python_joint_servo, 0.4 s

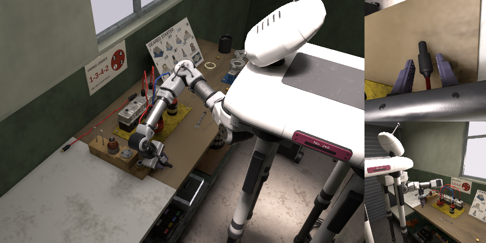R joints 37 94 -116 126 -88 94 -94, 522 39 27, -24 -45 -86, -11 89 -44, 38. Torso joints 665. Base. Camera 30 824 1145, 34 -65 -68, -87 -49 4
arm.servo_j([0.640, 1.639, -2.019, 2.205, -1.541, 1.646, -1.641])
arm.gripper.move(0.038)
torso.move(0.665)
base.move(0.000, 0.000, 0.000)

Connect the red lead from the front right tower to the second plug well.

arm.gripper.move(0.000)
